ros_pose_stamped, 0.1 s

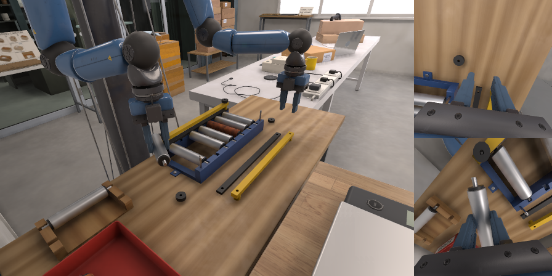R 363 -197 125, 8 -6 -100, 53 85 -1, 30. L 520 288 85, 0 0 -100, 100 -2 0, 34. Base. Camera 766 -497 435, -54 66 -52, 79 61 -4
right_pose: {position: {x: 0.3635, y: -0.1966, z: 0.1249}, orientation: {x: 0.275, y: 0.960, z: -0.018, w: 0.044}}
right_gripper: {position: 0.0297}
left_pose: {position: {x: 0.5205, y: 0.2884, z: 0.0848}, orientation: {x: 0.713, y: 0.701, z: -0.001, w: 0.001}}
left_gripper: {position: 0.0345}
base: {forward: 0.0000, left: 0.0000, turn_left: 0.000}

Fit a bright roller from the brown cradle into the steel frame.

right_pose: {position: {x: 0.3722, y: -0.1343, z: 0.1267}, orientation: {x: 0.158, y: 0.986, z: -0.008, w: 0.060}}
right_gripper: {position: 0.0187}
left_pose: {position: {x: 0.5205, y: 0.2888, z: 0.0846}, orientation: {x: 0.713, y: 0.701, z: -0.001, w: 0.002}}
base: {forward: 0.0002, left: 0.0000, turn_left: 0.000}
